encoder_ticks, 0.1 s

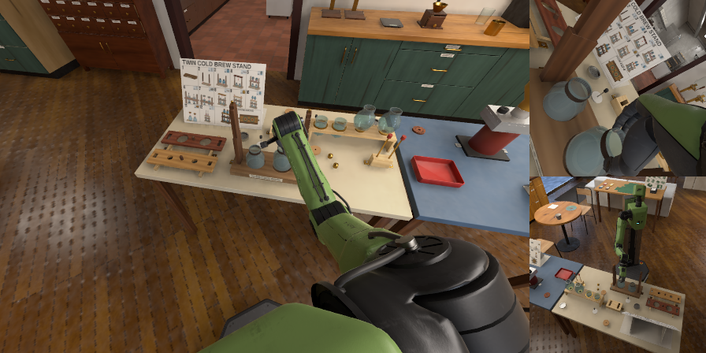R joints 29 18 88 -81 0, 614 -343 122, -5 -27 -96, 99 -16 0, 40, tips 15 18 124, 23 73 125, 6 73 126, -10 43 56. Torso joints 667. Base. Head -25 52. Camera 118 -32 685, 56 -26 -79, -42 -91 0
2377,2255,3047,1123,2051,40,15,18,124,23,73,125,6,73,126,-10,43,56,667,0,0,2048,1763,2640

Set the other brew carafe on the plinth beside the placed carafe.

2378,2255,3047,1121,2050,25,16,38,120,23,62,123,6,63,123,-10,43,56,667,0,0,2048,1763,2640
